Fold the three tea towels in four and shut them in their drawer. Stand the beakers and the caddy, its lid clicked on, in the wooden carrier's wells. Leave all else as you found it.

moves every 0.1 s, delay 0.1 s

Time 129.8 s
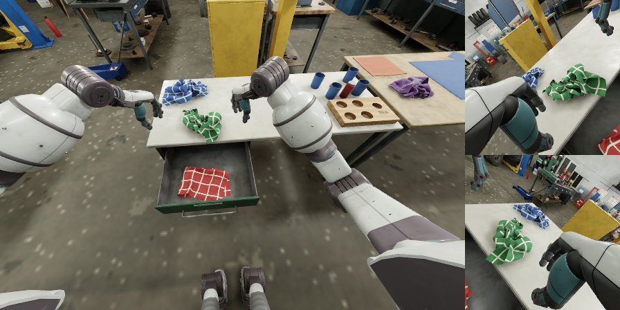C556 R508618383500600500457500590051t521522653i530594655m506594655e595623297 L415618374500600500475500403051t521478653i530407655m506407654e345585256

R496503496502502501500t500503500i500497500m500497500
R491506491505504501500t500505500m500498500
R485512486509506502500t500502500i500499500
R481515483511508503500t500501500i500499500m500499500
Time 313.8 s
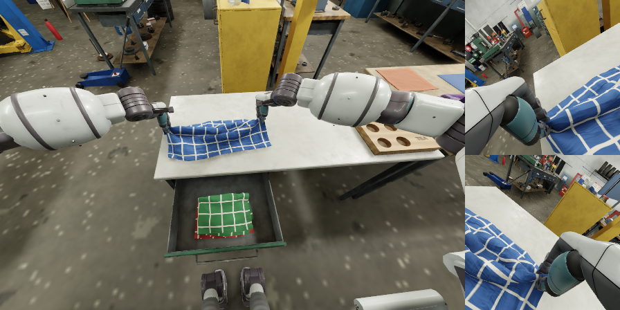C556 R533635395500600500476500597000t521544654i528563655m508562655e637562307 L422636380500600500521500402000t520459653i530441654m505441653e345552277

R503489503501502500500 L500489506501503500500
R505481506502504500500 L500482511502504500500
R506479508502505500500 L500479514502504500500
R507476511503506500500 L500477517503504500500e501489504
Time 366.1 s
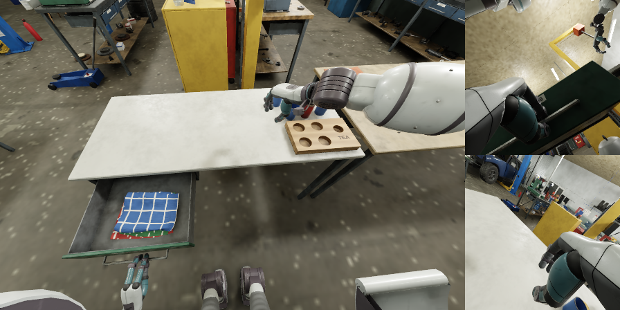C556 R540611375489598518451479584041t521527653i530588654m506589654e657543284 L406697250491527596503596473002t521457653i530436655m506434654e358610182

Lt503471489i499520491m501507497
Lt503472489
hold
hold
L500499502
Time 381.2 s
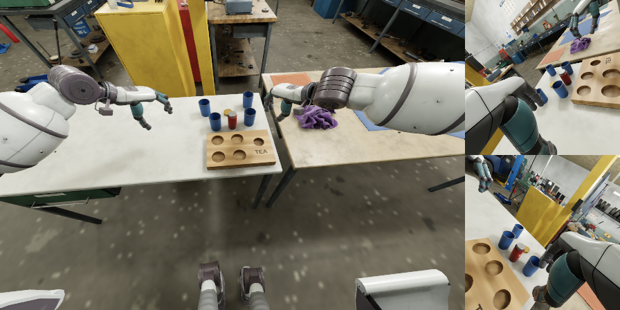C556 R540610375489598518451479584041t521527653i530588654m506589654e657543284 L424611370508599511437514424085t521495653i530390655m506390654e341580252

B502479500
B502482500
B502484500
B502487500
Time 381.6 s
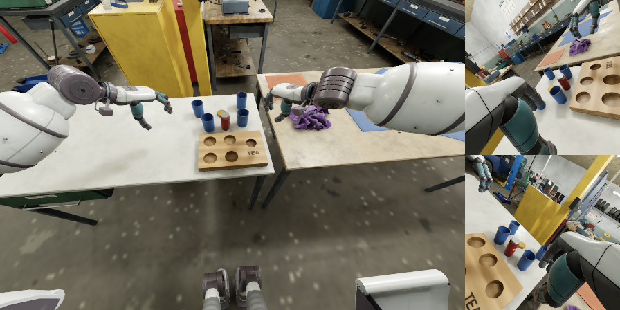C556 R540610375489598518451479584041t521527653i530588654m506589654e657543284 L424611370508599511437514424085t521495653i530390655m506390654e340580252

B501490500
B501493500
hold
hold
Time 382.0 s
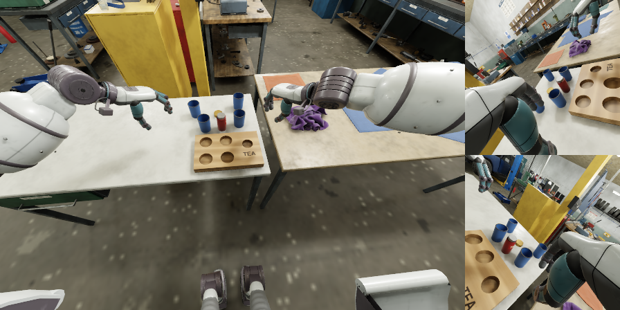C556 R540611375489598518451479584041t521527653i530588654m506589654e657543284 L424611370508599511437514424085t521495653i530390655m506390654e340580252

hold
R494500507499499499500t500498500i500502500m500502500 L505500505t500499500i500501500m500501500
R489500514t500495500i500505500m500505500 L513500511499499501500
R482501524498498499500t500491500i500509500m500508500 L522502519
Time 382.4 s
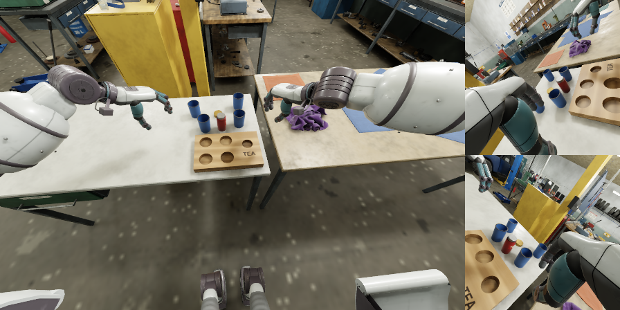C556 R540610376490598518450479584041t521527653i530588654m506589654e657543285 L424611371509599511437514424085t521495653i530390655m506390654e341580253

R478503530497497498500t500489500i500511500m500510500 L527503524498499501500
R474504534497496498500t500488500i500511500m500511500e473496538 L530504526498499501500
R472505533497496498500t500488500i500511500m500511500e472495537 L531504526498498502500
R472506531497495497500t500490500i500509500m500510500e470496536 L531506525499498502500
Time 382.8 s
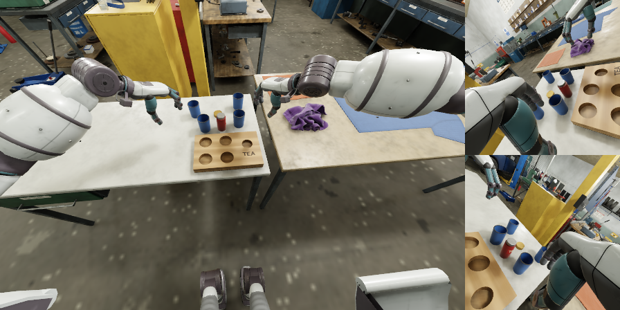C556 R531611386491599514446484583064t521516653i530600654m506600654e648542298 L435612379507599508438511423083t521494653i530390655m506390654e349586265

R473507529497495497500i500506500e469498534 L532508524499498502500
R473509529497495497500e467498533 L531509525498498501500
R472513527496496497500e466500531 L531512525498498501500
R473517524496496497500e466503529 L529517524498498502500
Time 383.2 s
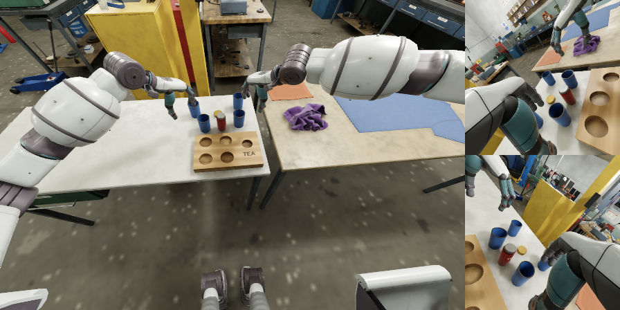C556 R520615399495600508440490580082t521507653i530609654m506609654e635541313 L447615389504600505440507421083t521494653i530390655m506390654e360590280

R475522520496497497500e468506525 L526523521498497503500
R481525515497498498500e473509520 L521526516498497502500
R485523511498498498500e478508515 L517523512499498501500
R490520506 L511520507499499501500
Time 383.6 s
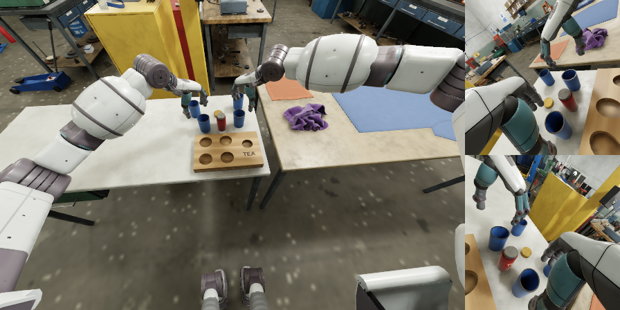C557 R510623407498600501436498577083t521506653i530609654m506610654e621543323 L458623397501600501442502418083t521494653i530390655m506390654e372594289

R492513504500499499500 L508514505
R497507502 L503507503
L502503500500500500500
hold
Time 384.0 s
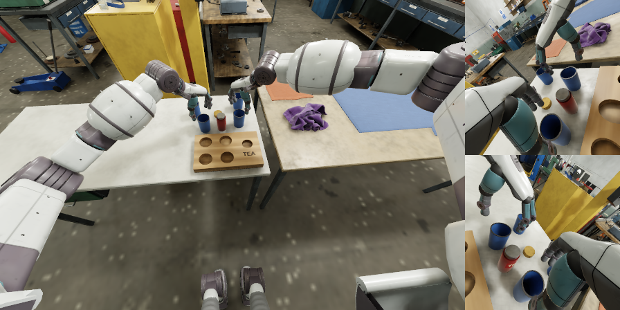C556 R507629409500600500435500576083t521506653i530609654m506610654e616545327 L461629400500600500443500418083t521494653i530390655m506390654e376597292

hold
hold
hold
R499505501 L500505501
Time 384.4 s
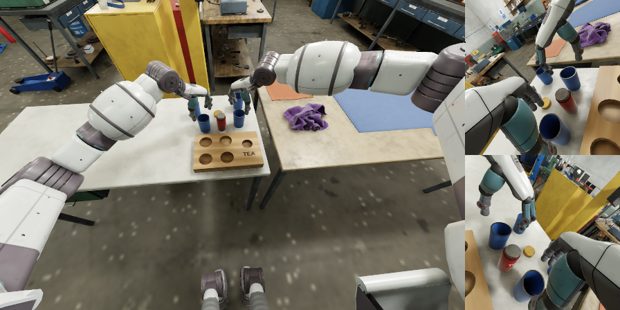C556 R507629409500600500435500576083t521506653i530609654m506610654e617545327 L461629400500600500443500418083t521494653i530390655m506390654e376597292

R500510501 L500510501
R500518500 L500518500
R500521501 L499522501
R500525501e495510502 L499525501
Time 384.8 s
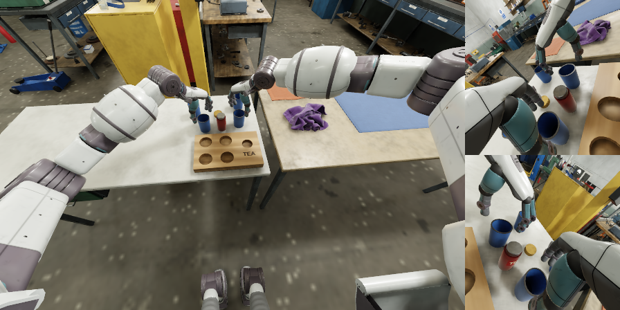C556 R507634409500600500435500576083t521506653i530609654m506610654e616547327 L461634400500600500443500418083t521494653i530390655m506390654e376598291

R500524501 L499523501
R500518500 L500518500
R500512500 L500512500
L500505500
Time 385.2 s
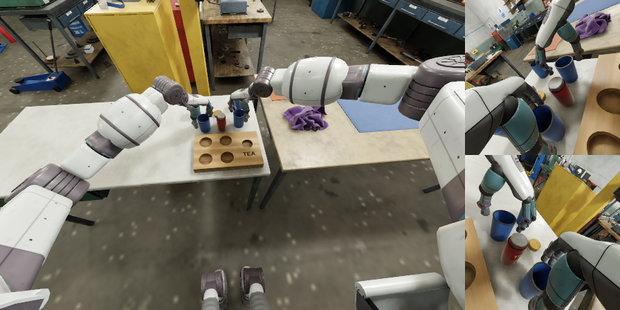C556 R507643409500600500435500576083t521506653i530609654m506610654e614552327 L461643400500600500443500418083t521494653i530390655m506390654e377602289

hold
R500500500
hold
Rt500503500i500498500m500498500 Lt500498500i500502500m500502500
Rt500507500i500494500m500495500 Lt500494500i500505500m500505500
Li500505500
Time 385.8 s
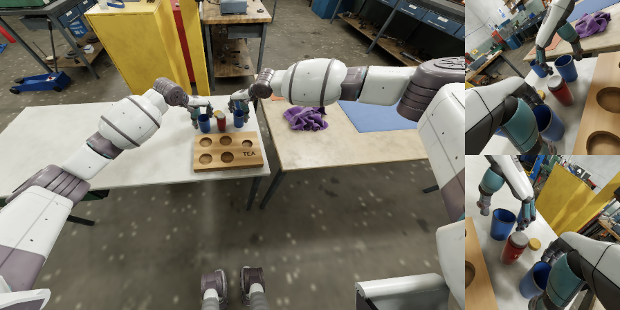C556 R507643409500600500435500576081t521508653i530608654m506609654e614552327 L461643400500600500443500418082t521493653i530391655m506391654e378602289

Rt500505500i500495500m500495500 Lt500495500i500505500m500505500
Rt500504500i500495500m500495500 Lt500495500i500505500m500505500
Rt500504500i500495500m500495500 Li500505500m500505500
Rt500504500i500495500m500495500 Lt500496500i500505500m500505500
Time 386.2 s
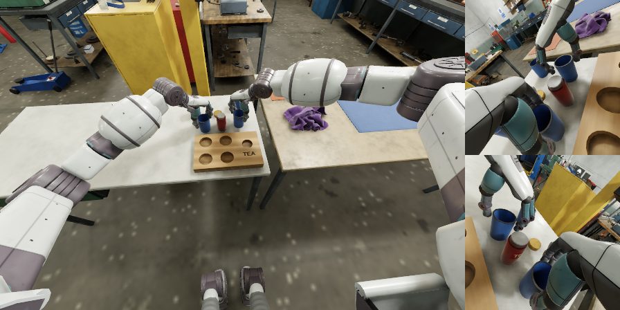C556 R507643409500600500435500576067t521514653i530601654m506602654e614552327 L461643400500600500443500418068t521487653i530398655m506398654e378602289

Rt500504500i500495500m500495500 Lt500496500i500505500m500505500
Rt500504500i500495500m500495500 Lt500496500i500505500m500505500
Rt500499500i500495500m500495500 Lt500496500i500505500m500505500
Ri500501500m500495500 Lt500501500i500501500m500505500
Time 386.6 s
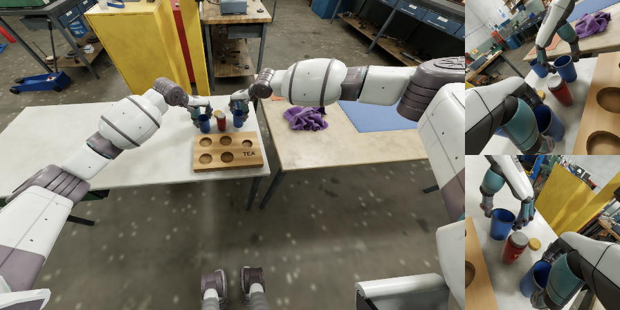C556 R507643409500600500435500576059t521517653i530597655m506596655e614552327 L461643400500600500443500418059t521483653i530403655m506404654e378602289

Ri500501500m500495500 Li500499500m500505500
Rm500495500 Lm500505500
Rt500501500m500499500 Lt500498500i500501500m499500500
Rt500506500i500497500 Lt500493500i500504500m500500499
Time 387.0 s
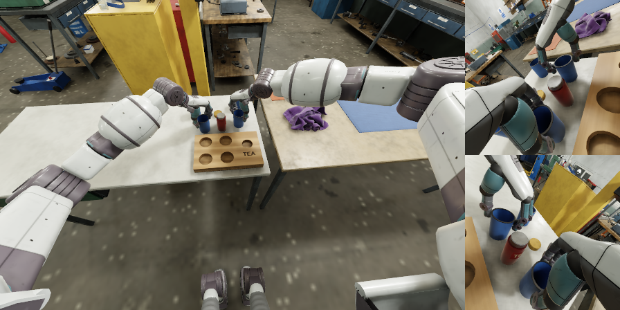C556 R507643409500600500435500576059t521515653i530597655m506591655e614552327 L461643400500600500443500418058t521484653i530403655m506409655e378602289

Rt500511499i500494499m500498499 Lt501488499i500507499m500501499
Rt501514499i500492499m500496499 Lt501487499i500508499m500503499
Rt501512499
Rt501512499i500492499m500494499 Lt500488499i500509499m500505499
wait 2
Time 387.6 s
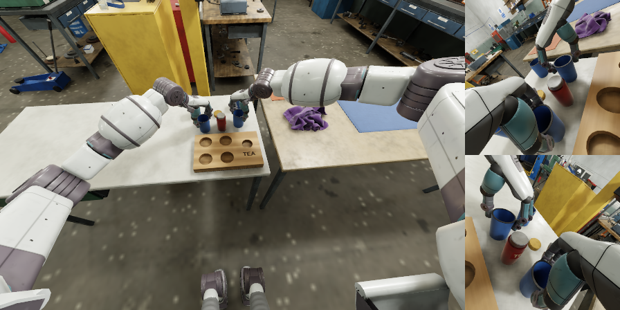C556 R507643409500600500435500576055t521518653i530595654m506591655e614552327 L461643400500600500443500418055t521481653i530404655m505408654e378602289

R500497500i499492499 L500495500
R500493500 L500489499
R500487500 L499481499
R500484500 L499477498e495489504
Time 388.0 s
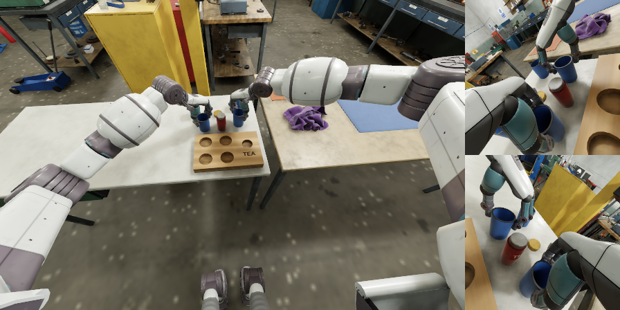C556 R507642409500600500435500576055t522518653i530595654m505591655e614552327 L461641400500600500443500418055t521481653i530405655m506408654e377602289

R500483499 L500476494e493488502
R500484497 L502478489
R501486495 L503482484500501500500
R502488494 L503485481
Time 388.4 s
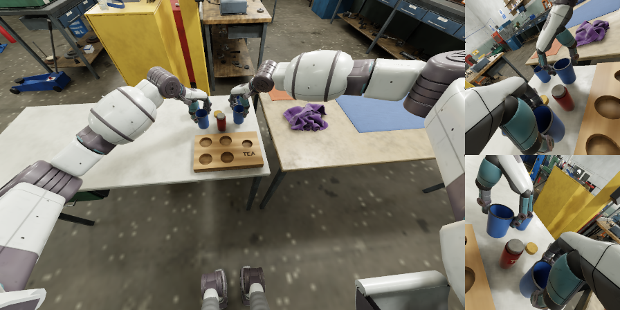C556 R507636409500600500435500576055t522518653i530595654m505591655e615549327 L461632397500600500443500418055t521481653i530405655m506408654e375598290

R502488494 L503490478500502500500
R501489492 L504495476
R501491490499499500500e506492497 L504499475499502500500
R502492489 L503500476
